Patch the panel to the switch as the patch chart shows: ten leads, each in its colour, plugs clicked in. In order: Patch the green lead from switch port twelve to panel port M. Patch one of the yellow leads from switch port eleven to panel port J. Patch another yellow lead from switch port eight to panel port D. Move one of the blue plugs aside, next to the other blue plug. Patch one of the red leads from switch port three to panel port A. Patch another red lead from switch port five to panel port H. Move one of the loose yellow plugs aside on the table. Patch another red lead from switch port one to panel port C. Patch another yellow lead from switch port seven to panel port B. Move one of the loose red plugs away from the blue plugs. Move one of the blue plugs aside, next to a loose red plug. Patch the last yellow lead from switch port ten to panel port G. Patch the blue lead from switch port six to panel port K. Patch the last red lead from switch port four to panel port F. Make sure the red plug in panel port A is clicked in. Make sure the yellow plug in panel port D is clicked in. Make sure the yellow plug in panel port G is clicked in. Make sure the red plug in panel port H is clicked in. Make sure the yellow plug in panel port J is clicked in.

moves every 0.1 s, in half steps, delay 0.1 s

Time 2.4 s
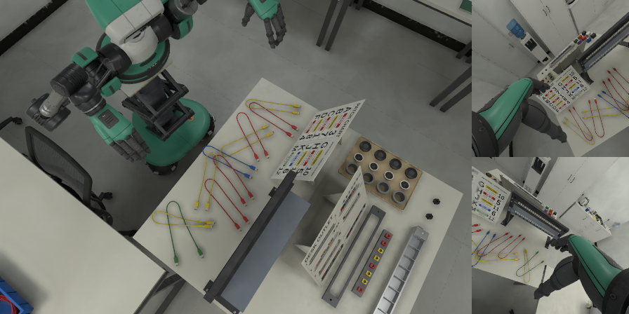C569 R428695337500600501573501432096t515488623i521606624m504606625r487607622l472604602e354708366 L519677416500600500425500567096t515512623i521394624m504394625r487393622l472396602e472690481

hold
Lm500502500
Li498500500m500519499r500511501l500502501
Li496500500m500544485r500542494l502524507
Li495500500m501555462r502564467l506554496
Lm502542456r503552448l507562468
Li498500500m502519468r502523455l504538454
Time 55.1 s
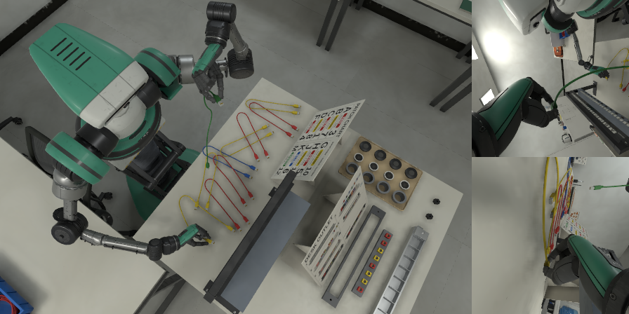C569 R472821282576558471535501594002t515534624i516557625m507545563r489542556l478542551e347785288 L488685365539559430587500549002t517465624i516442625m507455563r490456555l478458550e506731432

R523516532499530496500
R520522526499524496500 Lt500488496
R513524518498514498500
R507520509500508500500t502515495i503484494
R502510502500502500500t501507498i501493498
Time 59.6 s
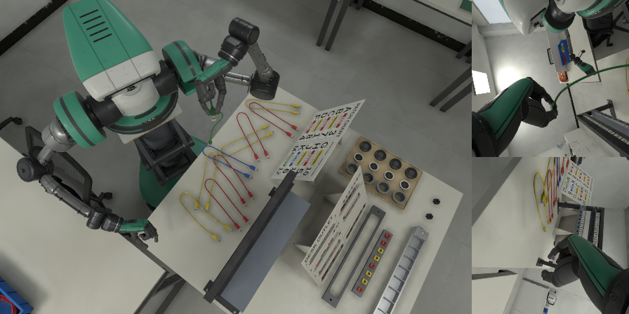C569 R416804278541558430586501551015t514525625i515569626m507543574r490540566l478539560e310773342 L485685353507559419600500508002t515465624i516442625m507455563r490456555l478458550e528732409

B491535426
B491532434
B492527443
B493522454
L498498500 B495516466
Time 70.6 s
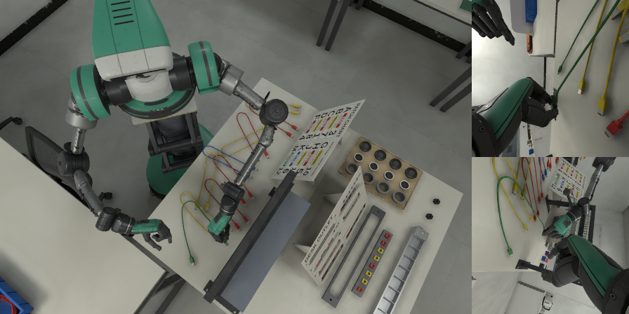C569 R438786273545559433582501557015t514525625i515569626m507543575r490540566l478539560e342778349 L490808280531573439590500544001t517465624i516442625m507455563r490456556l478458551e537752390

R573534476502484502500 L508566511468502485500
R561540484502486502500 L499552516476492488500t500483494i503517493
R548546492502488500500 L494536521483482491500t502480492i503520491
R534550504500490500500 L488516526491472494500t503477491i503523490
R524552512498492498500 L483504532496464497500t504474489i503525488
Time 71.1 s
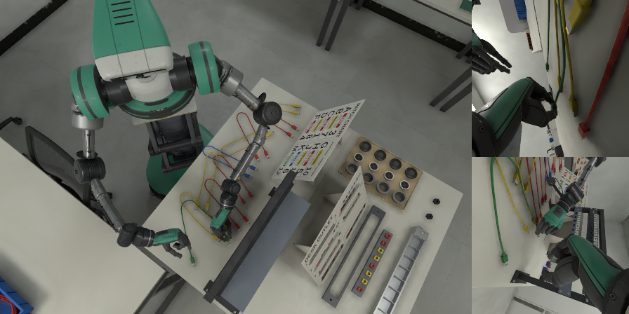C569 R454796268553561441575500567015t514525625i515569626m507543575r490540566l478539560e359777342 L491821284541556428587500549001t514465624i519442625m507455563r490456556l478458551e533770400

R519554517498492498500 L478496533500458502500t505472487i501528485
R517556517498492500500 L476494535502456502500t507472487i503528486
R517556517498492500500 L476494535504456503500
R517556517498494500500 L476494533504458503500t508472487
R515552517500494498500 L479494529504462503500
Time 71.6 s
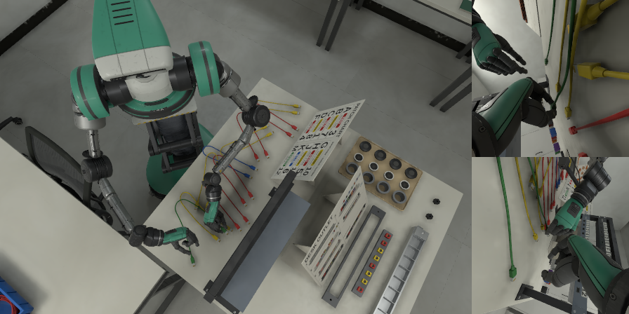C569 R459810272557559444570501572015t514525625i515569626m507543575r490540566l478539560e364781345 L487821293562557446565500576001t513464623i516442625m507455563r490456556l478458551e523784406

R514542514498494498500 L479496527502466502500
R509530510498496500500 L487496520502474500500
R507518507500496500500 L490498513502484500500
R504508503 Lt505475489i505525488
Lt504483494i503517493
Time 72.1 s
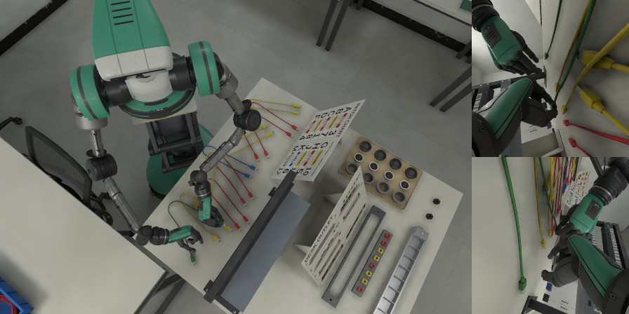C569 R462818275560559446567501575015t514525625i515569626m507543575r490540566l478539560e368783347 L484820298571559462547500588001t516464624i516442625m507455563r490456556l478458551e513790405

Lt503489496i502512495
Li502512496
Lt501488496
Lt500488496
hold
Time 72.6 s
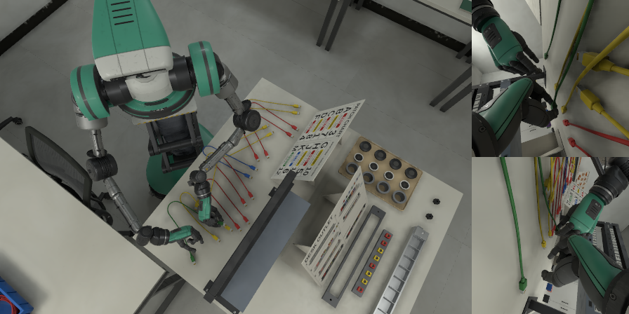C569 R462818275560559446567501575015t514525625i515569626m507543575r490540566l478539560e368783347 L484820298571559462547500588002t517465624i516441625m507455563r490456556l478458551e513791404

hold
hold
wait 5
R496498497500504500500
R495498495500508500500
R489500490500516500500
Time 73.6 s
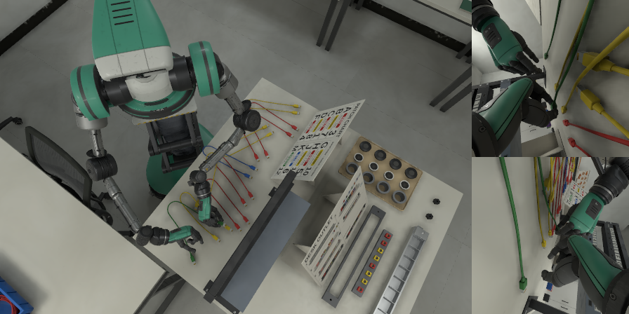C569 R461818275559559445568501574015t514525625i515569626m507543575r490540566l478539560e368783347 L484820298571559462547500588002t517465624i516441625m507455563r490456556l478458551e513791404

R486500484500524500500
R484500477500532500500
R482500477500536500500
R483500479498534498500 Lt499488496i502513495
R485500481498528498500
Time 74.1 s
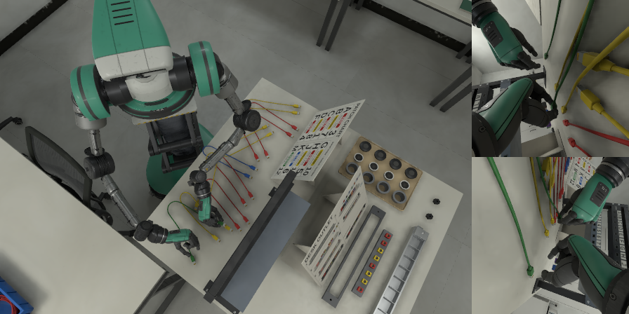C569 R457818270544559433583501555015t514525625i515569626m507543575r490540566l478539560e364785350 L484820298571559462547500588002t517465624i516441625m507455563r490456556l478458551e513791404

R490500486500520500500
R493500491500514500500
hold
hold
R498498500
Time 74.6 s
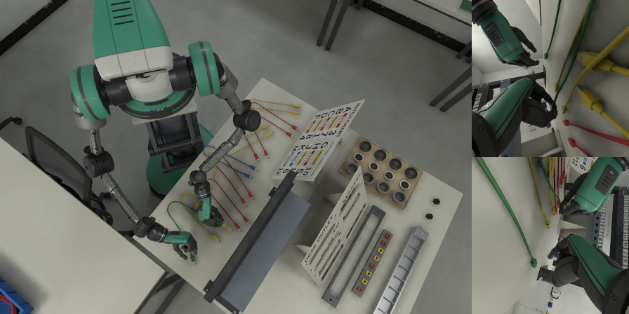C569 R455818267536558427590500544015t514525625i515569626m507543575r490540566l478539560e362787352 L484820298571559462547500588002t515465624i516442625m507455563r490456556l478458551e513791404

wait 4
R503506496
R503514492
R506524489
R508530487502500500500
R508532489
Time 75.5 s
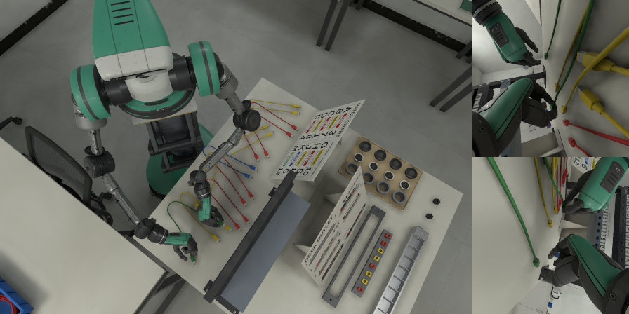C569 R455821265536558427590500544015t514525625i515569626m507543575r490540566l478539560e364787351 L484820298571559462547500588002t515465624i516442625m507455563r490456556l478458551e513791404

R503528494
R500520498
R498512500 Lt502488496
R500504500
hold
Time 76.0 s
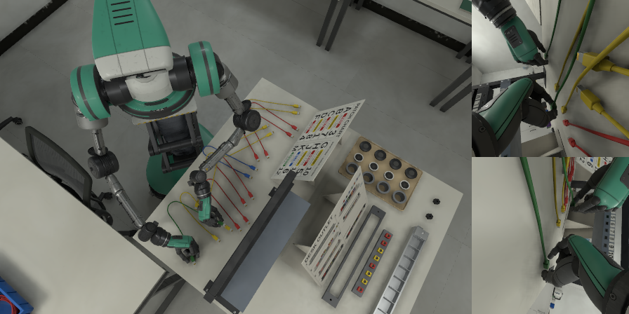C569 R456827264536559428590500544015t514525625i515569626m507543575r490540566l478539560e367787351 L484820298571559462547500588002t515465624i516442625m507455563r490456556l478458551e513791404

hold
Rt501506500i500495500
hold
Rt501506500i500494500
Rt500506500i500494500
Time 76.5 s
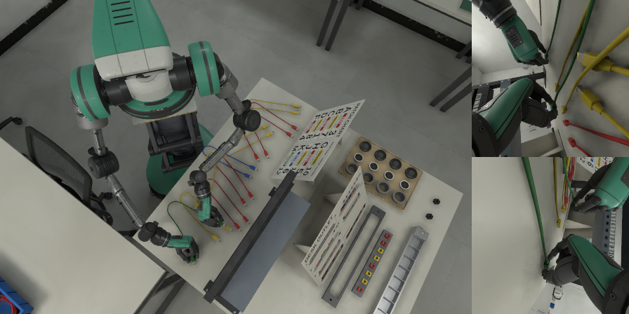C569 R456827264536559428590500544010t514529625i515565626m507543575r490540566l478539560e367787351 L484820298571559462547500588002t515465624i516442625m507455563r490456556l478458551e513791404

Rt500506500i500494500
Rt501506500i501494500
Rt501502499i501496499
Rt501508497i501491497m500500499r500500499l501501499
Rt501515494i502485494m500500497r500500497l501500497
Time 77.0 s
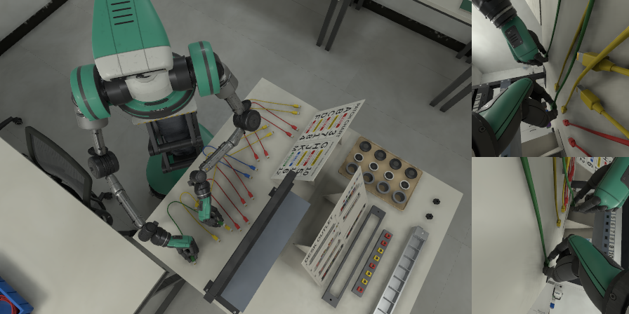C569 R456827264536559428590500544003t515534625i516560626m507543575r490540566l478539560e367787351 L484820299571559462547500588002t515465624i516442625m507455563r490456556l478458551e513791404

Rt501512496i502489496
R500496500t501509497i501492497m500500497r500500497l501500497
R500490500m500500497r500500497l501501497
R500476500m500500497
R500462500m500500497r500500497l500500498
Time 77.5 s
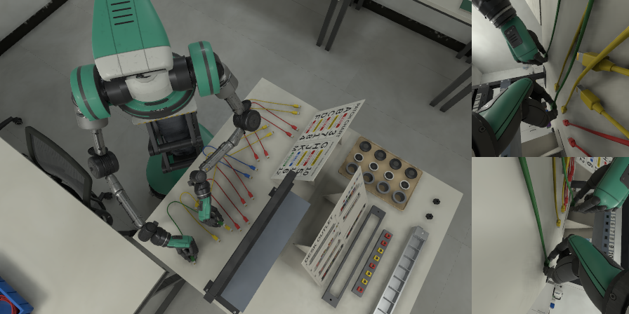C569 R456827264536559428590500544002t515535624i516559625m507544571r490540562l479539556e367787351 L484820298571559462547500588002t515465624i516442625m507455563r490456556l478458551e513791404

R500458500t501509498m500500497r500501497l500500498
R500466500
R500480502m500500497r500501498l500501498
hold
Rm500500497r500501498
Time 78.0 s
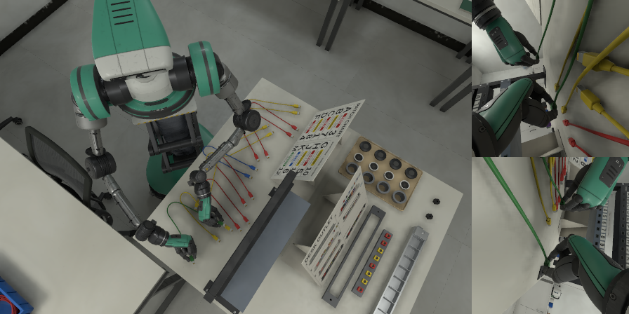C569 R456819264536559428590500544002t515535625i516559625m507544567r490541558l479540553e365786350 L484820298571559462547500588002t515465624i516442625m507455563r490456556l478458551e513791404

hold
Rm500501498r500501499l500501499
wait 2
Rr500501499 Le493508505
Le470526519
Le446540532
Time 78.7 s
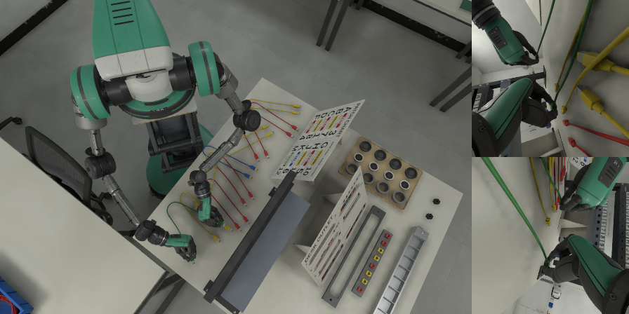C569 R456819264536559428590500544002t515535625i516559625m507545563r490542557l478541551e365786350 L484820298571559462547500588002t515465624i516442625m507455563r490456556l478458551e513791405

Lt502486495i502514495e433542538
R500498500 Lt502487496i502512496e427538537
L502500502498498498500t502484495i503515495e421534534
Lt502486496i503514495e426526528
L502500502
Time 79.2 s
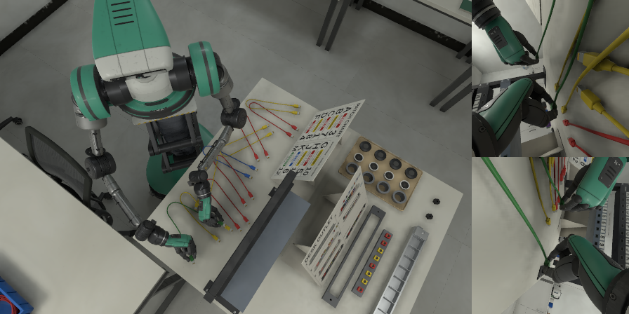C569 R456819264536559428590500544002t515535625i516559625m507545563r490543556l478541551e365786350 L483820298571559462547500588002t516465624i516441625m507455563r490456556l478458551e497800413

Lt501488496i501514495
Lt502488496i501513495
L500500500
hold
R498498500
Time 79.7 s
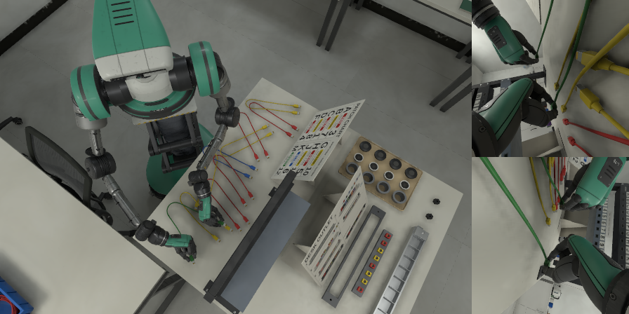C569 R456819264536559428590500544002t515535625i516559625m507545563r490543556l478541551e365786350 L484820299572559462547500588002t516465624i516442625m507455563r490456556l478458551e492802415

R495492495 L494496497500502500500
R489484490 L485490493500504500500e506498489
R477468480502498502500 L470482485500506500500e512494476
R462454469504496503500 L459474479500510500500e508492467
R450438459506496503500t502510497i502490497 L444466472500514500500e499490459
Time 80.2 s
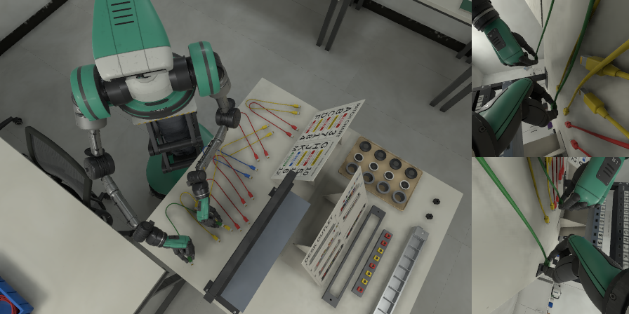C569 R454816262536560428590500544002t515535625i516559625m507545563r490543556l478541551e364785348 L481818297571558461549500587002t516465624i516442625m507455563r490456556l478458551e493801413

R440434458508494503500t501509497i501491497 L434464469500516502500e504486450
R430432468506494503500 L432460469500516502500e507480444
R422438481504494503500t501510497i501490497 L438462469500516500500t502486495i502514495e514476441
R415448502502494502500t502512496i502489496 L442464472500514500500t502487496i502512496e511474445
R406456517502494500500t502514496i502487496 L447468475500514500500t502486495i502514495e515472448
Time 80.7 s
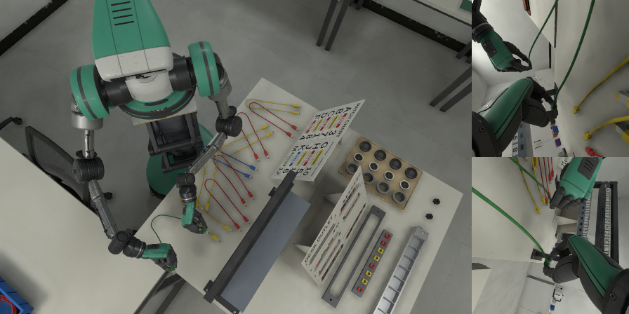C569 R439801254537563432588500548002t515535624i516559625m507545563r490543556l478541551e357777342 L465810289565558452559500581002t516465624i516442625m507455563r490456556l478458551e494797400

R402462528502494500500t502515495i503485495 L451466478500514502500t502487495i502513495e506476454
R401464532500494500500t502517494i503483494 L453468478500514502500t502486495i502514495e496482463
R412470530t502518493i503481492 L457474481500512502500t501488496i501513495
R423474526500496500500 L462476484500510500500
R446482519 L474482488500508500500
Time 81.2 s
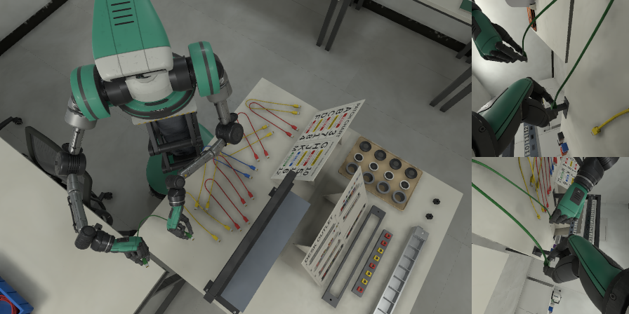C569 R415791260540564434585501552001t515536624i516559625m507545563r490543556l478541551e339775348 L453802283559559445568500573002t516465624i517442625m507455563r490456556l478458551e494792390

R465488513i503482493 L485488491
R485496506500498500500t502516495i503485495 L493494495500504502500
Rt502510497i502490497m500500499
Rt501508498i501492498
Ri501491497
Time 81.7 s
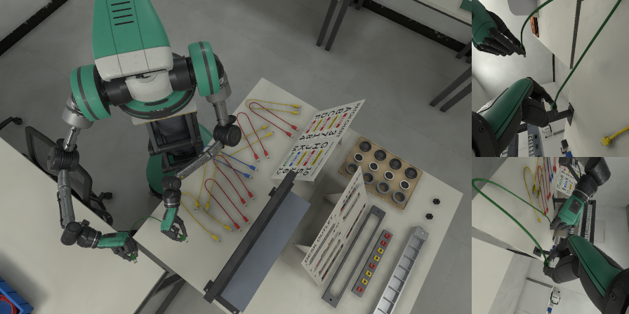C569 R407788263542564435584500554002t515535624i516559626m507545563r490543556l478541551e333774351 L449800281557559442571501570002t516465624i516442625m507455563r490456556l478458551e492791387

hold
B501499502
B502494511
B505487526
B508480542
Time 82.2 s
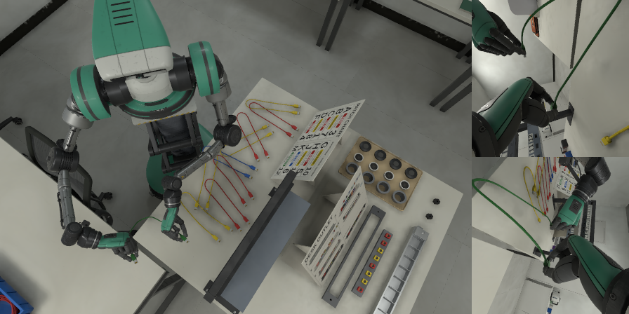C569 R408788263542564435584501555002t515534625i516559626m507545562r490543556l478541551e333774350 L450799281557559443570501571002t516465624i516442625m507455563r490456556l478458551e492791387

B512474555
B514469566
B516465574
L500500500 B517463579
B518463579
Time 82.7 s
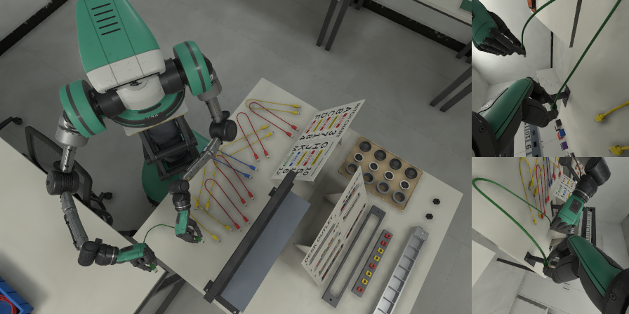C569 R429788254554564445572500570002t515534625i516559626m507545562r490543556l478541551e339774325 L466800280567559455555501583002t516465624i516442625m507455563r490456556l478458551e487791392

B517464577
R500500500 B515467570
B513471562
B510477549
B507483535
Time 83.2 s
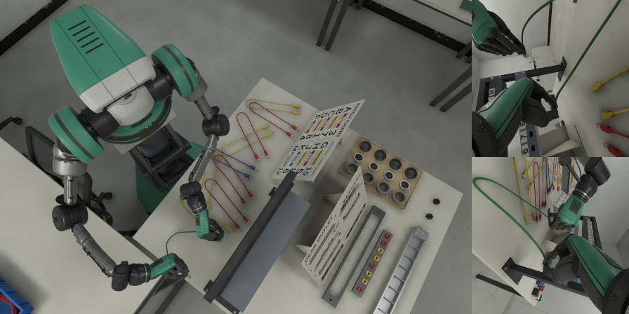C569 R457788249566564460552500586002t515534625i516559626m507545562r490543556l478541551e352774295 L487800283576559473533501594002t516465624i516442625m507455563r490456556l478458551e479791398

B504491519
hold
hold
hold
hold
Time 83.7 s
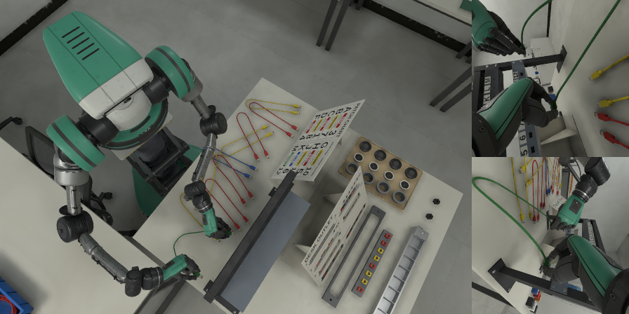C569 R465788249568564464546500589002t515534625i516559626m507545562r490543556l478541551e357774288 L492800285578559478526501596002t516465624i516442625m507455563r490456556l478458551e477791399

hold
hold
hold
R500498500 L498498500
R495496495 L493494495
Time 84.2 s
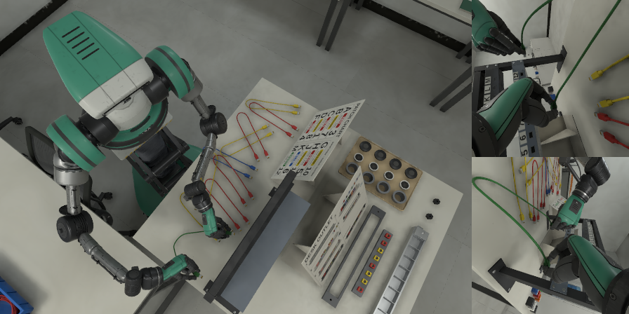C569 R465788249568564464546500589002t515534625i516559626m507545562r490543556l478541551e357774288 L492800285578559478526501596002t516465624i516442625m507455563r490456556l478458551e477791398

R488492486t502510497i501492497m500500501 L484488487
R476484472500502500500 L467476476500502498500
R466476460500504500500 L453464464
R454468448500504498500 L443448452500506500500
R445464438498504498500 L440438444499510504500e493462434
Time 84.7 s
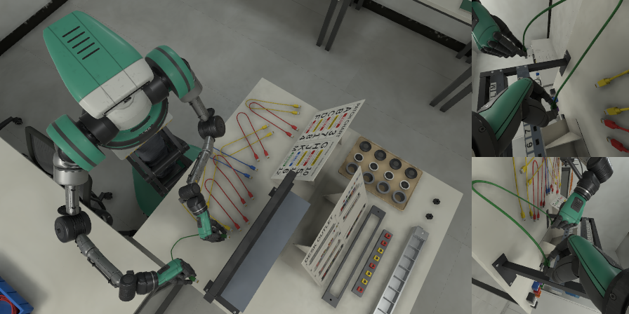C569 R461785244568564463547500588002t515535624i516559625m507545563r490543556l478541551e356773287 L487795281578558478527500596002t516465624i516442625m507455563r490456556l478458551e475790393

R438464431498504498500 L447434439501518506500e525440435
R435466428498504498500 L459438439503524507500t501486495i503514495e540428442
R433468428497504495500 L474452439501530504500t501483494i503517494e542430456
R432472432 L482466440500534502500t502480492i504520492e532442469
R440476444497502495500 L495486444498532502500t502477491i503523490e521460481
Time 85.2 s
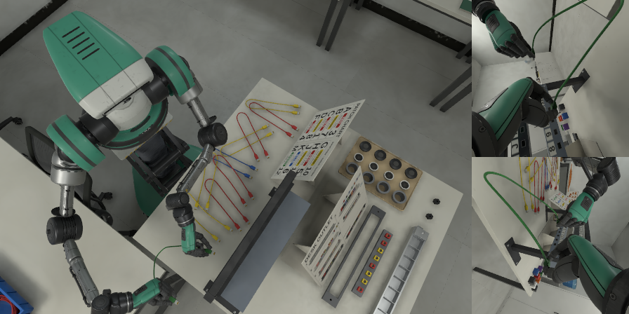C569 R446777227569561460550500587002t515535624i516559625m507545563r490543556l478541551e352767284 L475781266572561467542500591002t516465624i517442625m507455563r490456555l478458551e479776378

R453482456 L506500450497528504500t503474489i503525488
R472488473i501490497 L519510461497522508500t505472487i501528485
R486492486t501508498i501491498 L525510470496516510500
R495498495 L523510482498510510500t509473488i504528486
L516508488t508475489i504525488
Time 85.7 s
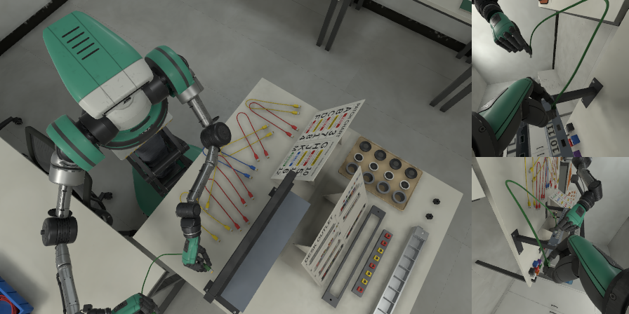C569 R435773217570559459551500586002t515535624i516559626m507545563r490543556l478541551e351763282 L476781254561563452560503580000t512464623i516442625m507455563r490456556l478458551e482769374

Lt507483494i503517494
Lt504488496i501512496
hold
hold
Li502513495
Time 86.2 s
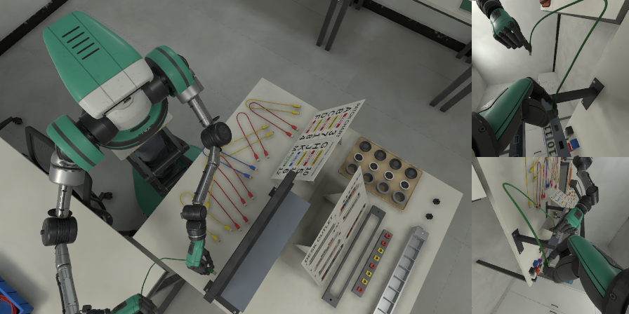C569 R435773217569559459551500586002t515535625i516559626m507545563r490543556l478541551e351763282 L478782252558564451561505579002t517465624i516441626m507455563r490456556l478458551e482768374

hold
hold
hold
hold
R502498502
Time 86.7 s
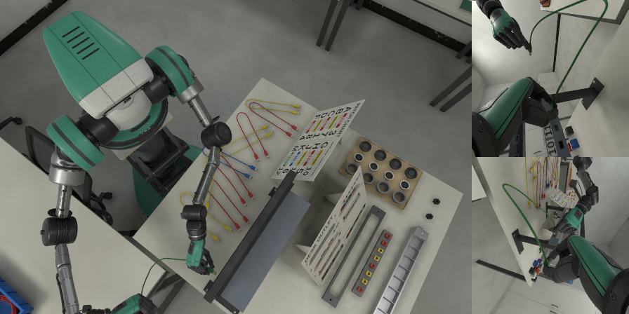C569 R435773217569559459551500586002t515535625i516559626m507545563r490543556l478541551e351763282 L478782252558564451561505579002t517465624i516441625m507455563r490456556l478458551e482768374

hold
Rt500509498i502491497 Lt500488496
hold
hold
hold
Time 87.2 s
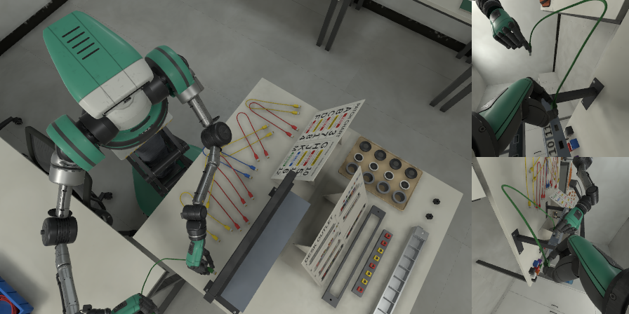C569 R435773217569559459551500586002t515535625i516559626m507545563r490543556l478541551e351763282 L478782252558564451561505579002t517465624i516441625m507455563r490456556l478458551e482768374

hold
hold
L502498500502502500500
L502498498504504499500
L506498499507506497500
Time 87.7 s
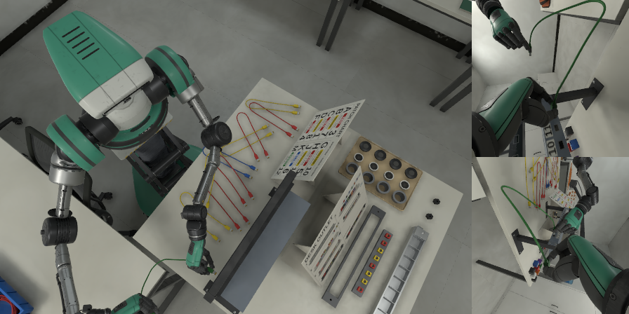C569 R435773217569559459551500586002t515535625i516559626m507545563r490543556l478541551e351763282 L478782252558565451562504578002t517465624i516441625m507455563r490456556l478458551e482768374

L505500497509508495500
L507500497511510494500
L507498495509510493500e512470490
L509498495507508495500
L511498496504504499500e511474494
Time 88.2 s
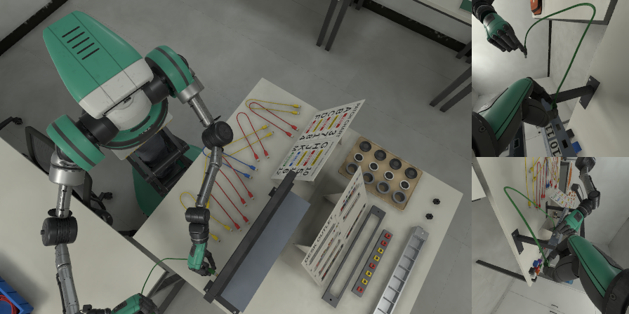C569 R435773217569559459551500586002t515535625i516559626m507545563r490543556l478541551e351763282 L480782251558565451567496574002t517465624i516441625m507455563r490456556l478458551e484763372

L509500495504502501500t499488496
L509498495
L507500495
Lt499487495i502515494e506490499
Lt499483494i503518493
